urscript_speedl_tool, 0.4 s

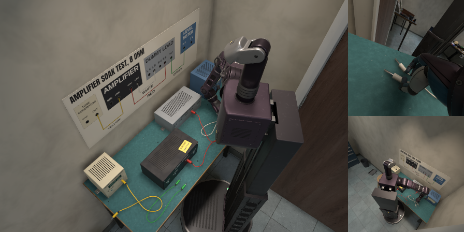R 291 1206 986, 27 96 5, 51 -10 -85, 4, tips 15 27 89, 15 52 90, 5 37 61, -8 34 54, -18 33 49. Base. Camera 1234, -1 78 63, 100 2 0

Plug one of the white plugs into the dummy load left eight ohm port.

speedl(in_tool([0.000, -0.004, 0.055, -0.02, 0.00, -0.01]), a=5)
rq_move(225)
set_thumb([-0.001, -0.009, 0.004])
set_index([-0.001, 0.009, 0.004])
set_middle([0.000, 0.000, 0.003])
set_ring([0.000, 0.000, 0.003])
set_little([0.001, 0.000, 0.003])
set_base([0.000, 0.000, 0.000])
